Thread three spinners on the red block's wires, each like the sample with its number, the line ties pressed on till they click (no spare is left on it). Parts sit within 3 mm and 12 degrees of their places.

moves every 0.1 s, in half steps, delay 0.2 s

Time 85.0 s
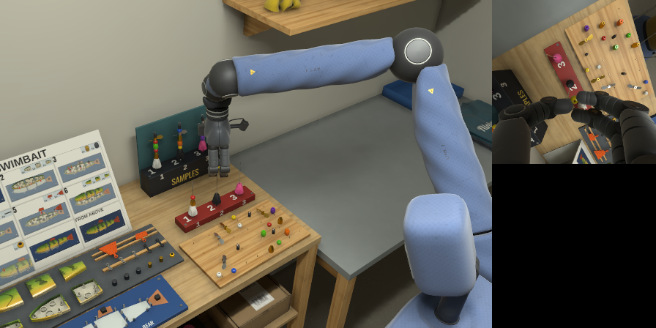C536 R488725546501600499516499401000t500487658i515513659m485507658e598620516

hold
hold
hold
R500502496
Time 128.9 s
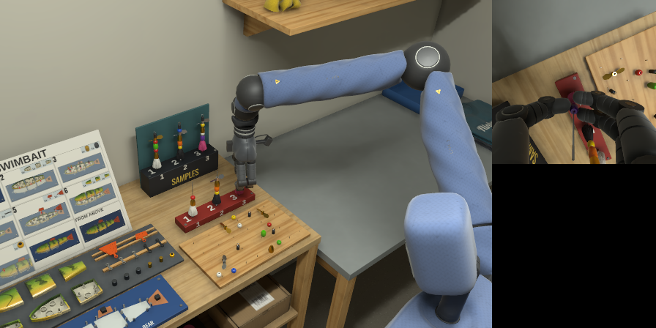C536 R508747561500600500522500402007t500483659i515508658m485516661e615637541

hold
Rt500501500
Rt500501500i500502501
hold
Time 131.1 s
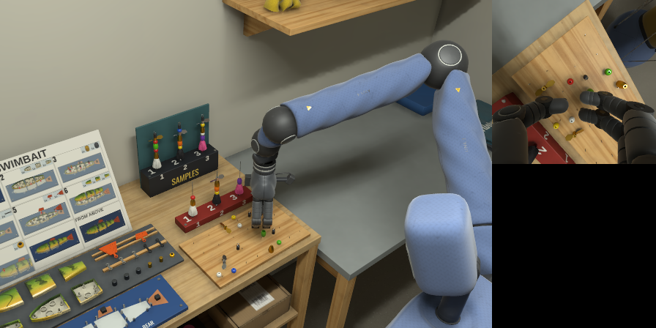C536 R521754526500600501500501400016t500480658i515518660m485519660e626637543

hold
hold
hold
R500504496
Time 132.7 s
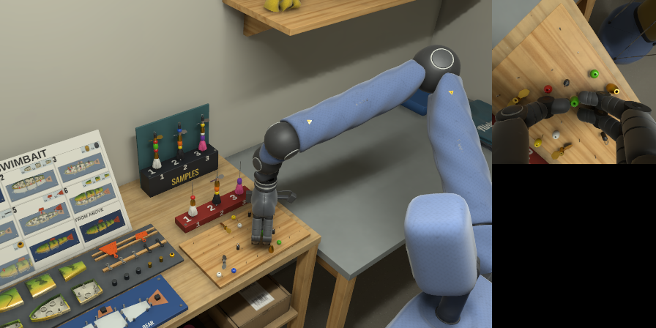C536 R522762520500600500495500400009t500483658i515515660m485515660e624641546

Rm500495500
Rm500495500
Rt500503499i500497499m500500499
Rt500505499i500495499m500500499
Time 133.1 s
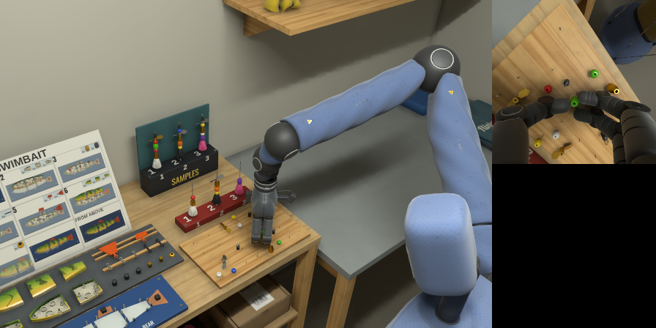C536 R522762520500600500495500400008t500482659i515515660m485510660e624641546

Rt500506498i500494498m500499498
hold
Rt500504498i500495498m500498499
hold
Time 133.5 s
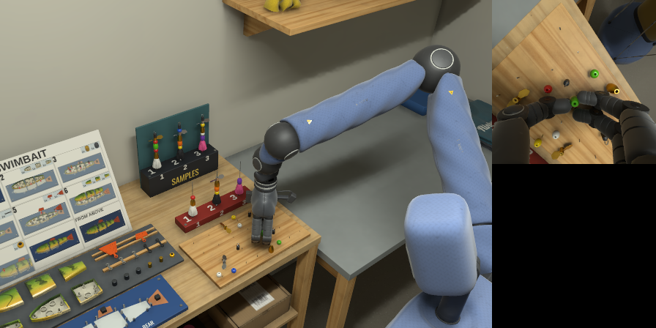C536 R522762520500600500495500400004t500485658i515514660m485508659e624641546

Ri500494498
hold
hold
R499494497
R499490497
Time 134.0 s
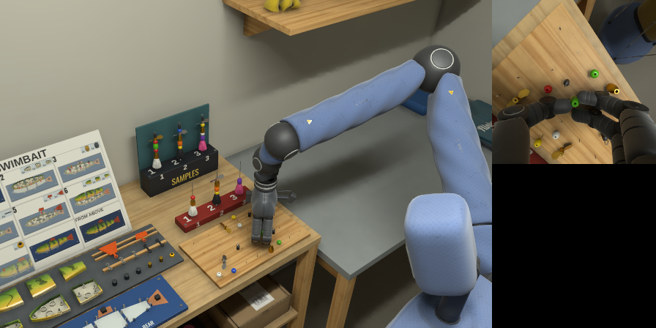C536 R522762520500600500495500400002t500485658i515514660m485507658e624641546

R499484497
R496478498
R486460502
R470444505e487474478
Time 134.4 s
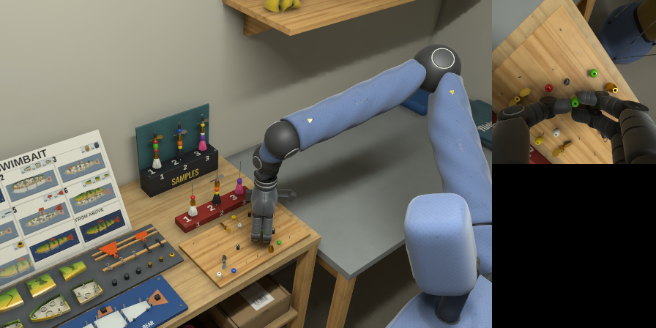C536 R522760520500600500495500400002t500485658i515514661m485507658e624640545

R447434512e467470468
R428434515e450474466
R419438520e439478465
R418436522
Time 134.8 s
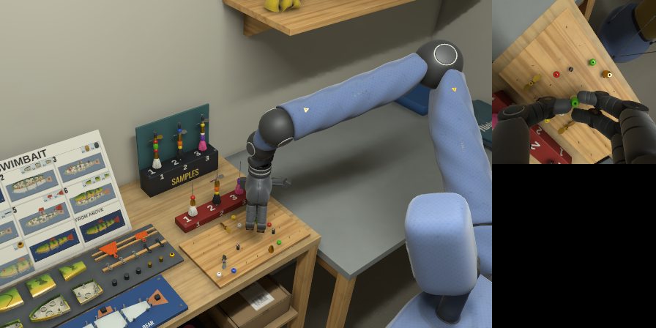C536 R516750522500600500495500400002t500485658i515514661m485507658e621635540

R420438522
R418438522
R416440521i500493496
R416444521
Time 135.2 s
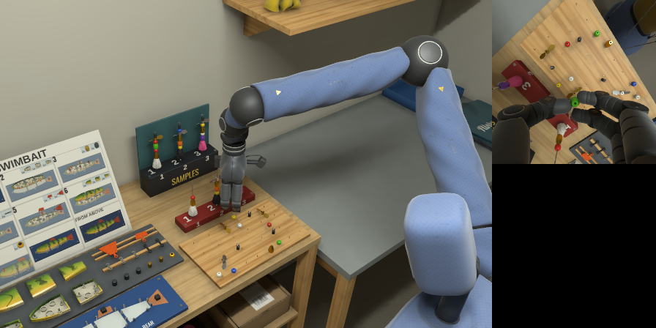C536 R499737527500600499495499400002t500485658i515514661m485507658e608630532

R413458522e415494446
R419476520e415502451
R437490513e433512469
R462500508e459514488
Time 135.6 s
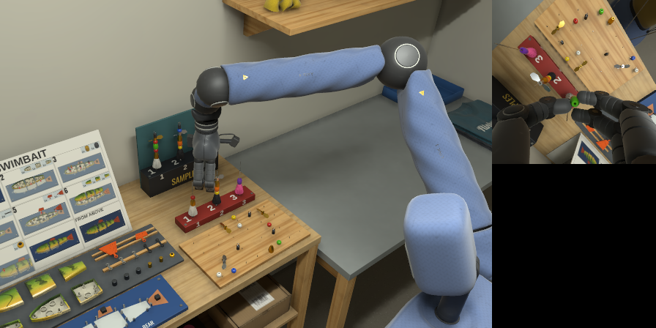C536 R480726532500600499495499400002t500485658i515513660m485507658e592628522

R485504504e480512499
R496500498502500501500e492508503
hold
hold
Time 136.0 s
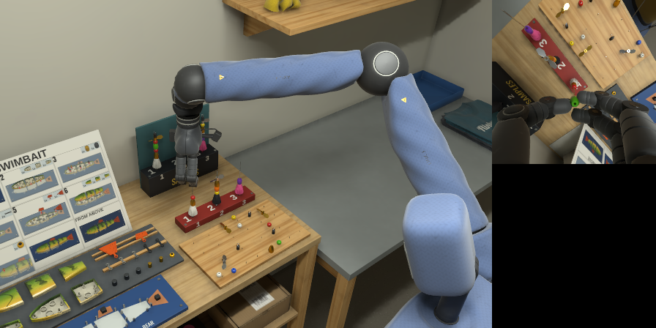C536 R471725535500600499495499400002t500485658i515513660m485507658e582629517

R499500497
hold
hold
R501500498
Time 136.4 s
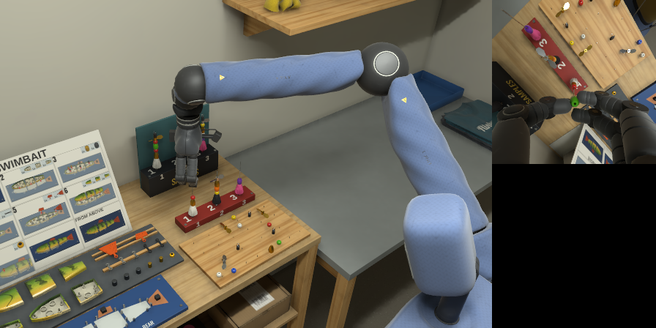C536 R471725535500600500495500400002t500485658i515513660m485507658e582629517

hold
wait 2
R500500496
R500504496
R500508496
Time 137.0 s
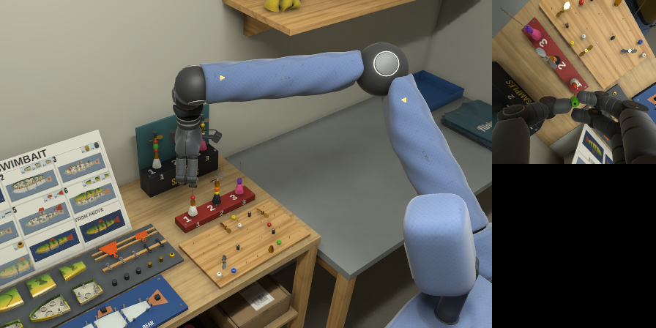C536 R471726535500600500495500400002t500485658i515513660m485507658e582630517

R500510496
R500508496
R500506496
R499508497
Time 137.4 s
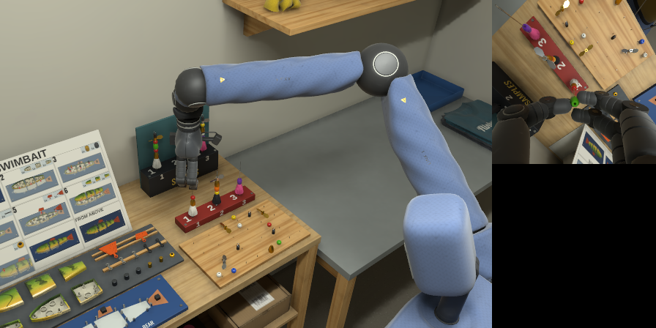C536 R471727535500600500495500400002t500485658i515513660m485507658e582630519

R499508497
R499506497
hold
hold
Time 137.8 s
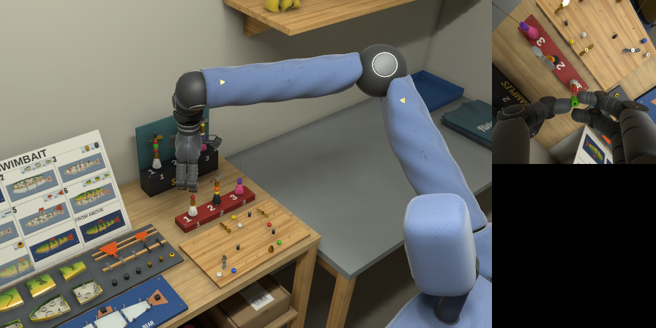C536 R471730535500600500495500400002t500485658i515513660m485507658e582631520

hold
hold
hold
R500496496
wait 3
R499504497
R499516497
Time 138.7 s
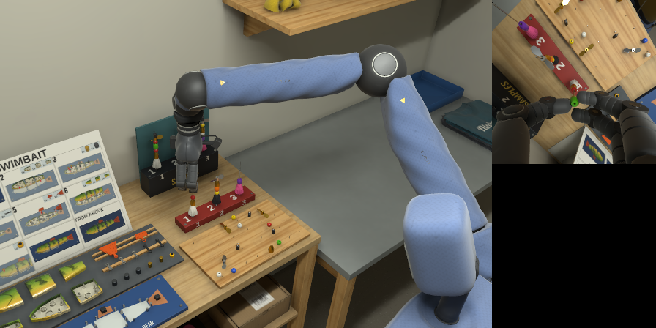C536 R471730534500600500495500400002t500485658i515513660m485507658e582632520

R499534497
R499544497
R499540497
R499528497t500503499i500495497
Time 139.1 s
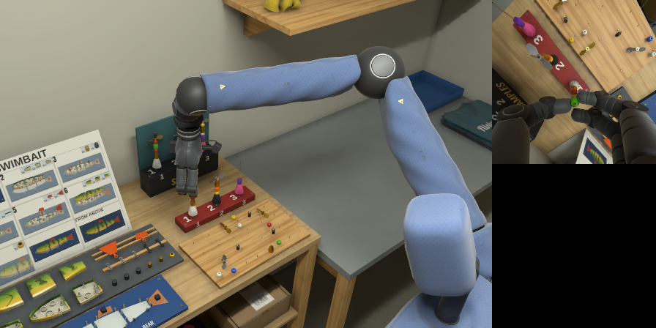C536 R471735535500600500495500400002t500485658i515513660m485507658e582634522

R499514497t500501500i500498499
Rt500499500i500501500m500501500
Rt500498500i500502501m500502500
Rt500496500i500504501m500504500
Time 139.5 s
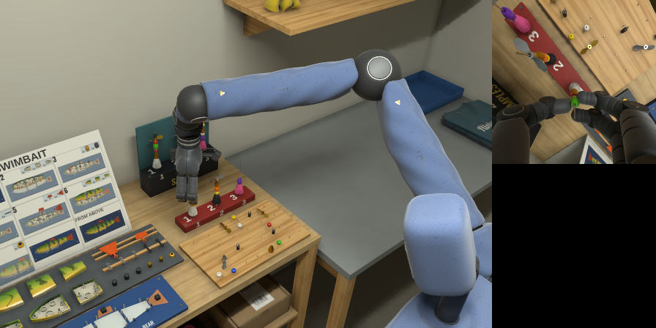C536 R471740535500600500495500400003t500485658i515513659m485507658e582637525

Rt500496500i500504500m500505500
Rt500494500i500506500m500510501
Rt500497501i500504500m500509502
Rt500499500i500502500
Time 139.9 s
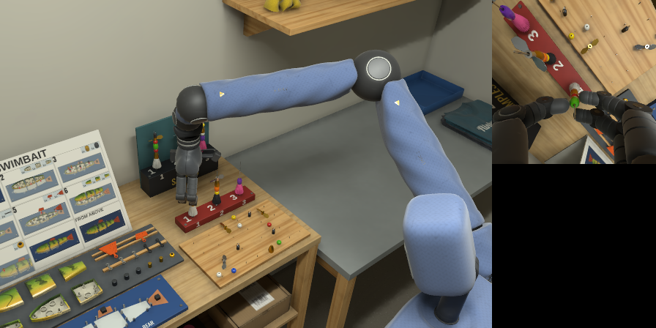C536 R471741535500600500495500400011t500480658i515517660m485511658e582637525

Rm500504501
hold
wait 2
R500486496
R500470496
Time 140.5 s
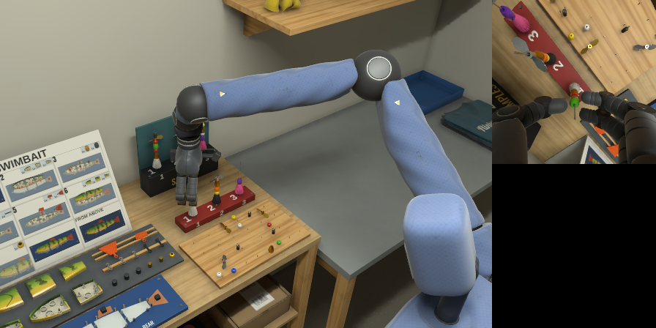C536 R471741535500600500495500400019t500478658i515520660m485520660e582637525

R502446496e501476476
R508432497500502500500t500501500e505468471
R529434496500508500500t500503499i500498499m500498499e525468486
R552452495500518500500t500500501i500499500m500500501e549466496
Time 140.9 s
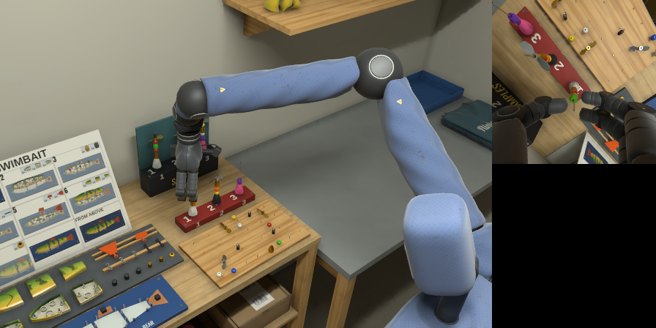C536 R471735535500600500495500400019t500478658i515520660m485520660e582634522

R580476495500534500500t500501500i500499500m500499500e574470512
R597500493500550500500t500503499i500498499m500498499e589490538
R600526492500564500500t500505498i500496499m500496498e589516563
R595546494498574499500t500500501i500500501m500499500e578536572
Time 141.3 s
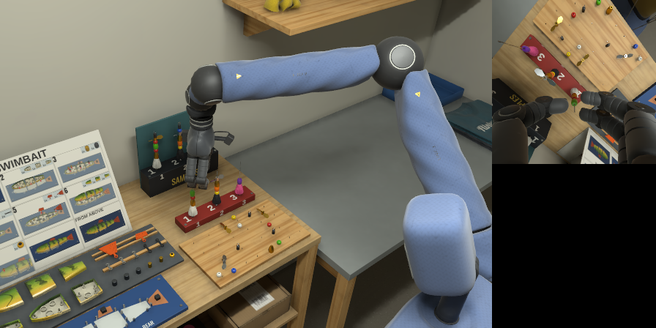C536 R482725534500600500481500402017t500480658i515519660m485520660e594626521

R588560495499582497500i500501501m500501501e571548573
R584566493499584497500e566554569
R582568492498584499500e565556566
R582564492498582499500t500499500e564550555
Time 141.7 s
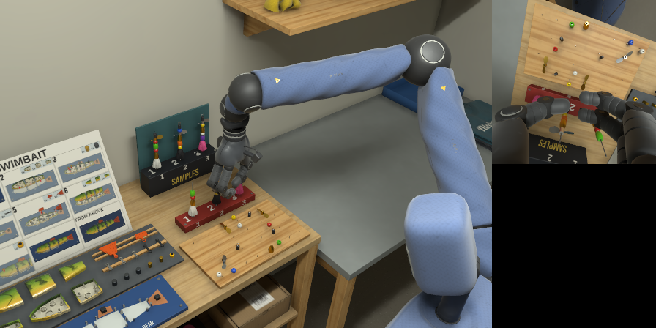C536 R502734533499600501434500425014t500482658i515518660m485517659e613631535

R581564494500578500500e563526531
R575562493500570500500e557522524
R555544492498558499500e544524524
R536528496498544499500
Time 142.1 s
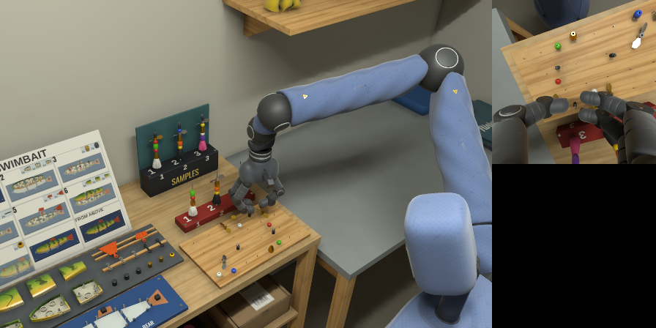C536 R520749533499600501403499476016t500480659i515519660m485518660e628640546

R517512497501524498500
hold
R497496496500500500500
hold
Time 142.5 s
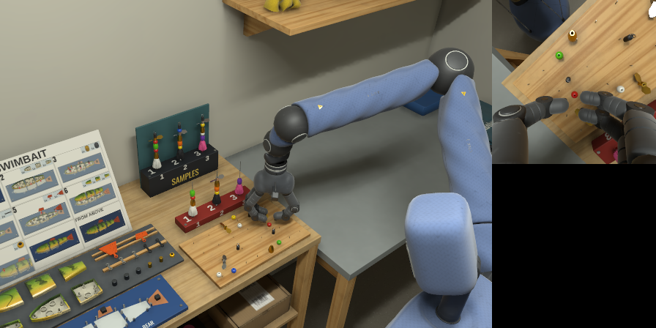C536 R529756532499600501400499509016t500480659i515519660m485518660e635644549

hold
R498498499500492500500
R496498500500486500500
R496504498500490500500
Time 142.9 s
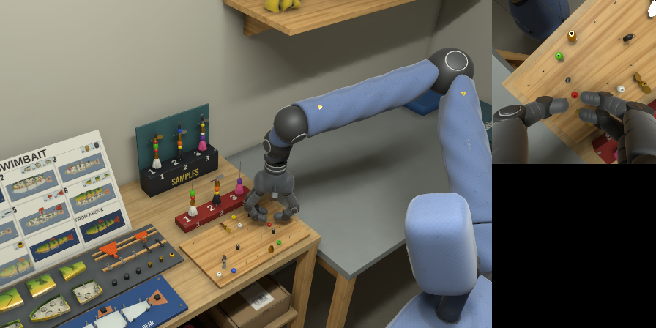C536 R529756532499600500400499509016t500480659i515519660m485518660e635644549

R499512497500496500500
R501520498
R501524498
R499520497
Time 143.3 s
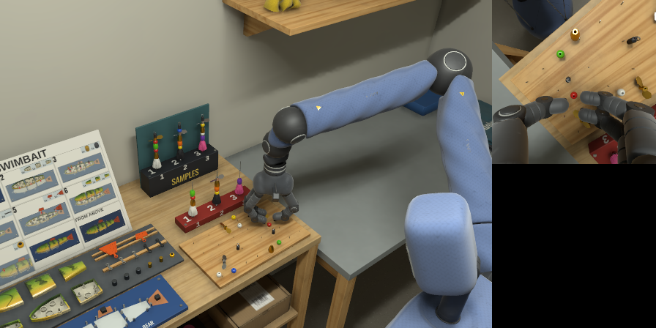C536 R528758532499600500400499502016t500480659i515519660m485518660e634645550

R499512497
R499504497
hold
Rt500505500i500495500m500495500
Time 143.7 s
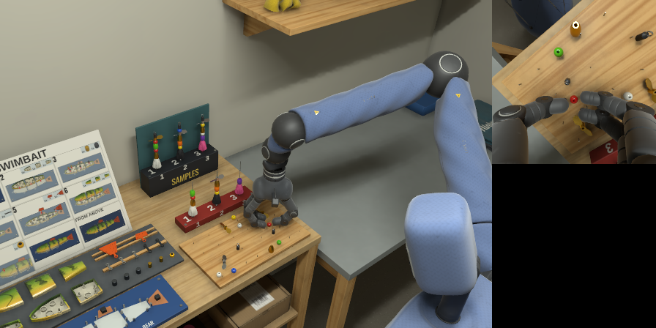C536 R528762532499600500400499502016t500480659i515518660m485518660e633647551

hold
Ri500495500
Rt500503500i500495500m500495500
Rt500498500i500500501m500495500
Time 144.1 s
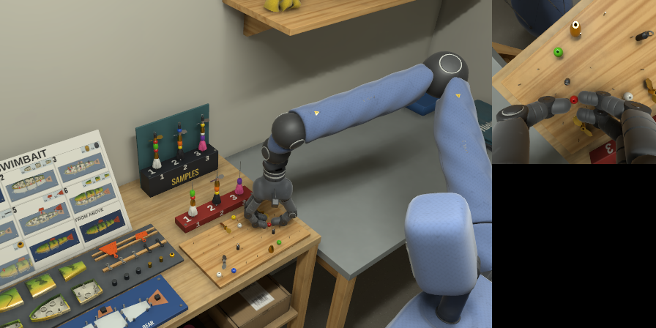C536 R528762532499600500400499502008t500484658i515515660m485515660e633647552

Ri500501500
Rm500495500
Rt500502500i500499500m500501500
Rt500504499i500497499m500500499
